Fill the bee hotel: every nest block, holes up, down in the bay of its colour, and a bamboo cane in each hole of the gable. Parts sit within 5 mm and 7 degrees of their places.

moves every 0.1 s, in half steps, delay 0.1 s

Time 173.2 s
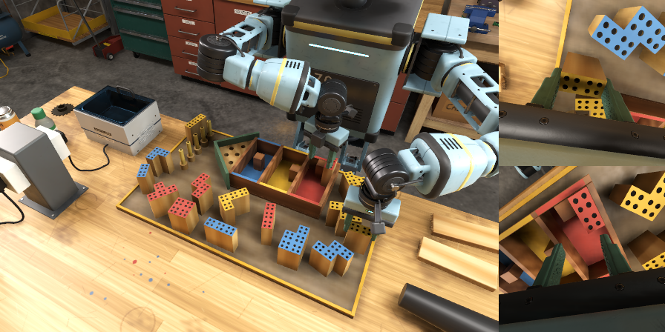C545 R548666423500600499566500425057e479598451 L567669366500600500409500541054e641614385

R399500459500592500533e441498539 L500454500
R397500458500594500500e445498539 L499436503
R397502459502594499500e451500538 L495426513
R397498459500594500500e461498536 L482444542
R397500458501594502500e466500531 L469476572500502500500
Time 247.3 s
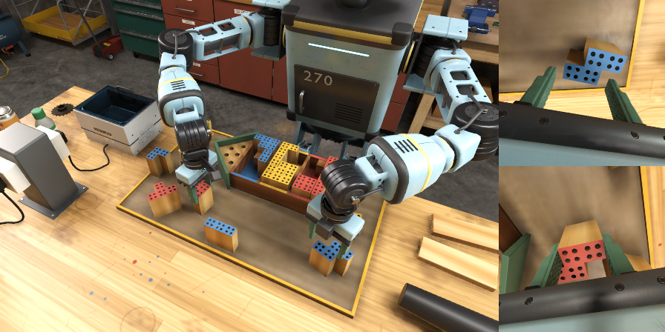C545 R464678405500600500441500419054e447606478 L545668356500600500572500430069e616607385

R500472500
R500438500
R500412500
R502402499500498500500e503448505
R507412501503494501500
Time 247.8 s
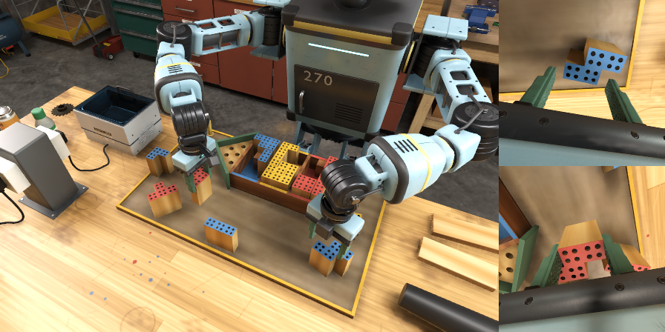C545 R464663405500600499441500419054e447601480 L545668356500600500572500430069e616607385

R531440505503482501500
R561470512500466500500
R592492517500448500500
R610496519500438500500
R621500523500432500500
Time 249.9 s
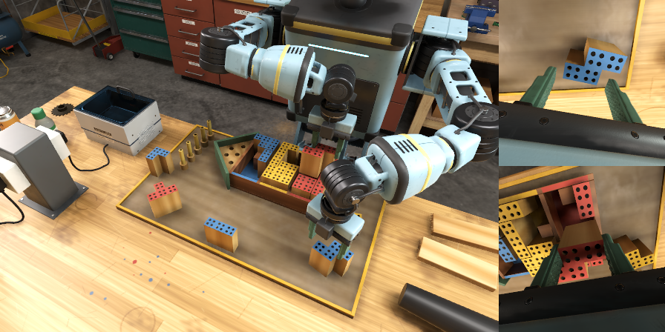C545 R552654420500600500589500454054e481593451 L545668356500600500572500430069e616607385

R499502503
R500506504500502500500
R500510504
R501510502500502500500
R500510500
R500512500
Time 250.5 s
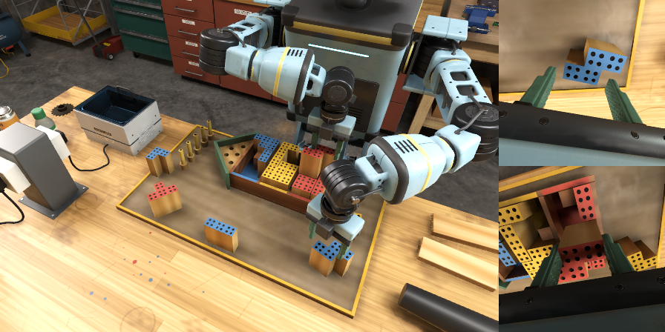C545 R552656421500600500588500453054e481594451 L545668356500600500572500430069e616607385

R500512500
R500512500
R500510500500498500500
R500510500
R502510499
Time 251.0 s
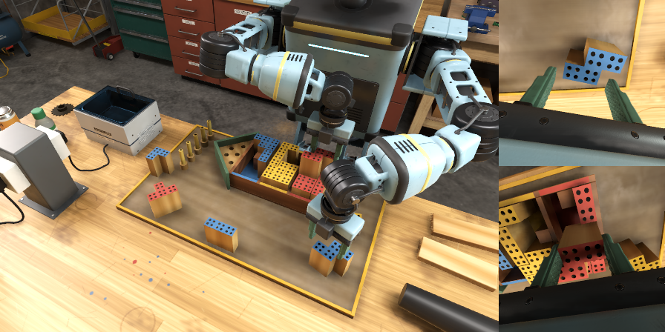C545 R552659421500600500589500454054e481595450 L545668356500600500572500430069e616607385

R502512499500498500500
R500512500
R501510502
R501510502
R500508500
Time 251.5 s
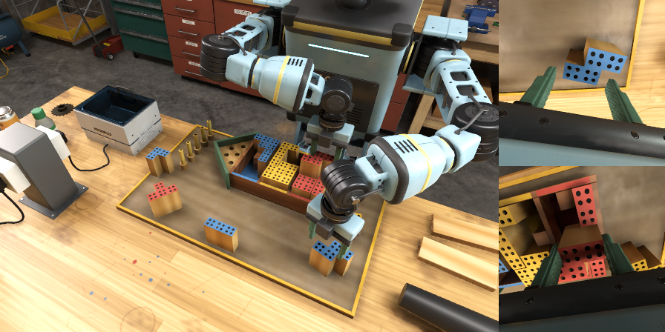C545 R552662421500600500589500454054e481597450 L545668356500600500572500430069e616607385

R500504500
hold
R500500500
hold
R500504500 L500504500
R500514500 L499512498
R500526500 L497522497
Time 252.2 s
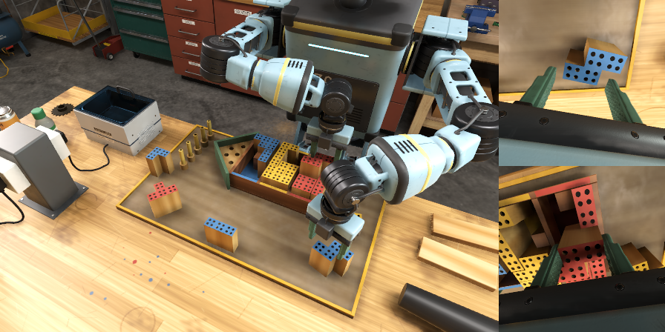C545 R552664421500600500589500454054e481598450 L545669356500600500572500430069e616607385

R499540498 L497532499
R502546499e503520497 L500534500
R502542499e504516498 L500530500
R500528500 L500520500501500502495
R500516500 L500512500
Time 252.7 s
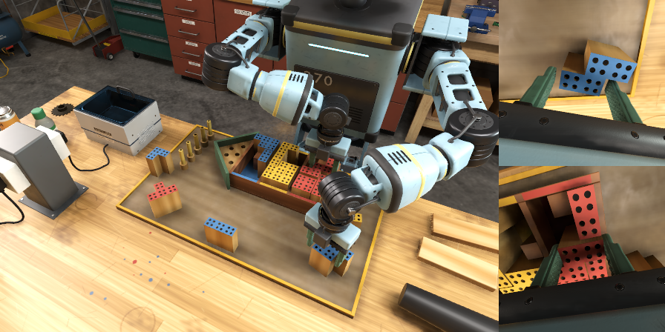C545 R552674421500600500589500454054e482603449 L544677355500600500572500430069e615611385

R500508500 L500508500
hold
hold
R500500500500500500510 L500500500500500500479
R500500500500500500506
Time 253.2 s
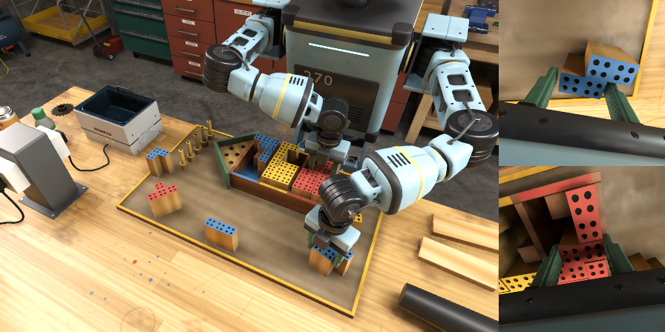C545 R552676421500600500589500454054e482604449 L544678355499600500572500430057e615612385

hold
hold
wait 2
R500486500 L500492500
R498470501 L500484500
R497456499 L500474500
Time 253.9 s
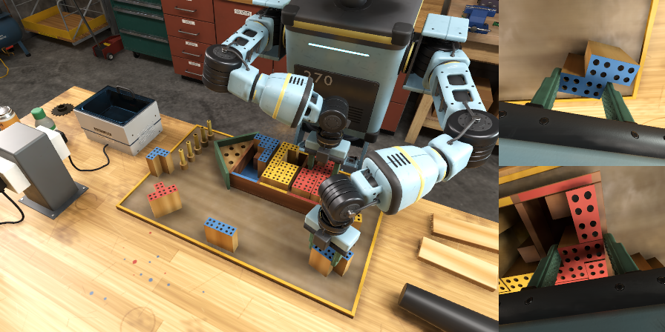C545 R552675421500600500589500454060e482604449 L544678355500600500572500430054e615612385

R490454498500502500500 L500468500
R467470495500506500500 L500454500
R438490489500508500481 L500444500
R407500484500512500500 L498440501
R382500480500516500500 L498442501501502497500e499466503
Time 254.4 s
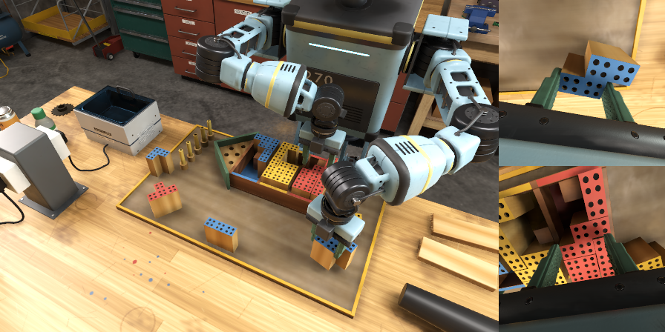C545 R545666419500600500587500451060e476599453 L545667355499600500572501431054e616607385

R371500478500518500500 L500444500e496466502
R370500476500520500500e430498559 L497448503500502500500e497472503
R370500476500520500500 L488462521500510500500
R372498476500518500500 L475478542500520500500
R371504478501518502500 L461496573500532500500
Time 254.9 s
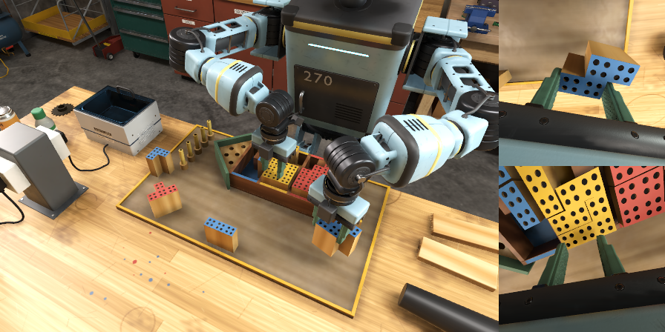C545 R511666413500600499578499437041e457599468 L543653357500600500569500428054e615599386

R370500476501518502500 L447498595500544500500
R370500476500518500500 L440498607500550500500e459492510
R370500476498518501500 L439498610500552500500e449492515
R370500476499518503500 L439498610500552500500e444494517
R369500475499520503500 L439500612502552499500e438498522
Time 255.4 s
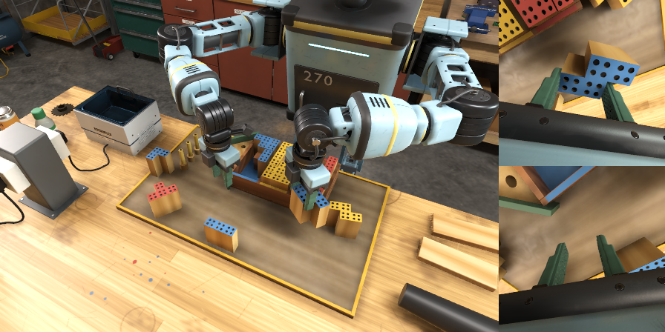C545 R476667408501600500566500425041e447602479 L529653382500600500536500407054e606598388

R369504475501520502500 L439502612502550499500e433500527
R369500475498518501500 L437496611501550502500e431498532
R380508479498516501500 L439500610501552502500e427502538
R396510480499514503500 L438500608500552500500e426500545
R429508484499510503500 L441498605500550500500
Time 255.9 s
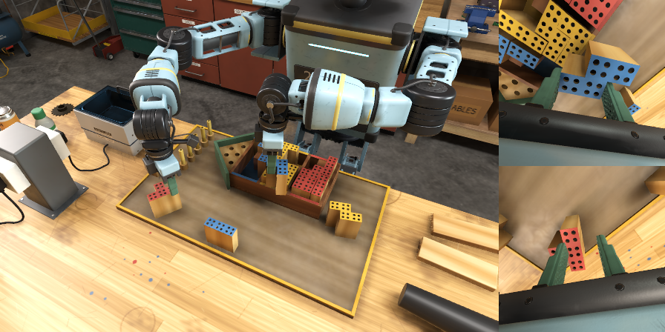C545 R441667402501600500552499415041e447605479 L512653411500600500488500401054e588598396

R463506491 L449500594501544502500
R487500495499502503500 L463498568501532502500
L477502541500518500500
L491518518500508500500
R501500497500500500500 L498536505
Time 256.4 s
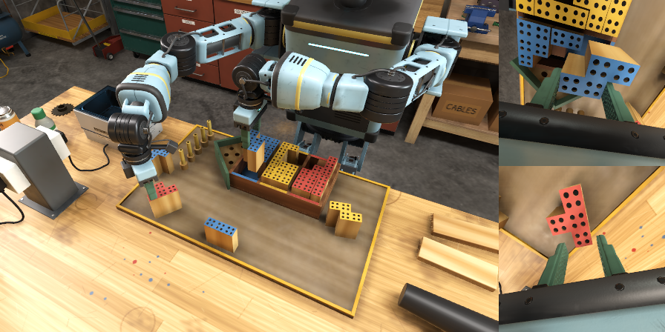C545 R431668400500600500548500412041e450607475 L500653433501600500455501411054e573599407

L500538500
L500528500
L500514500
hold
hold
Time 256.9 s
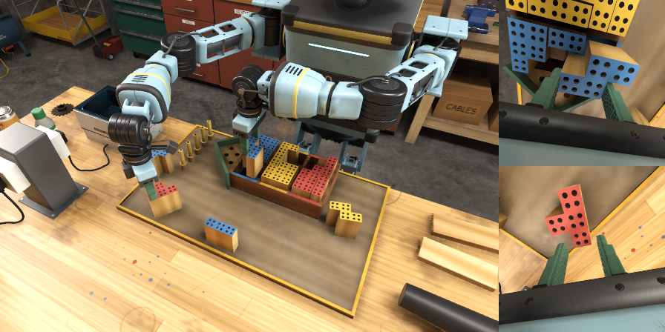C545 R431668400500600500548500412041e450607474 L500660433500600500454500411054e572603407

L502500499
hold
L503504501
L505506502
L508506503
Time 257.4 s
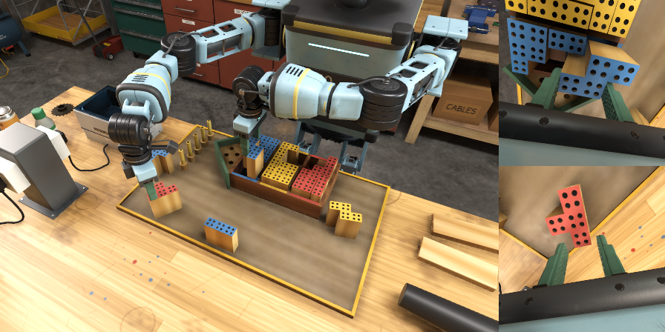C545 R431668400500600500548500412041e450607475 L500661433501600500454501411054e572604407

L507506501
L503510501500498500500
L500512500e500498500
L500508500
hold
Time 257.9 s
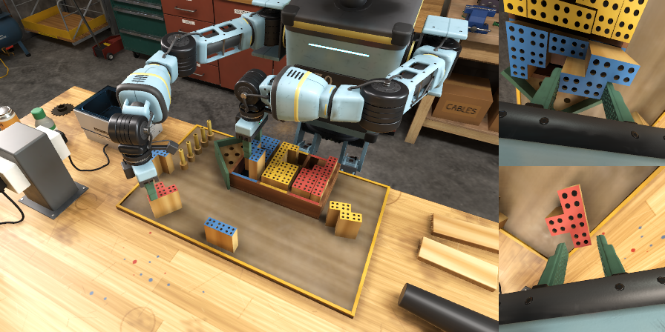C545 R431669400500600500548500412041e450607474 L501664434500600500455501411054e573604406

hold
R500502500 L500500500
R500508500 L500510500
R501516502 L500522500
R501528502 L501536502
R500536500 L501544502
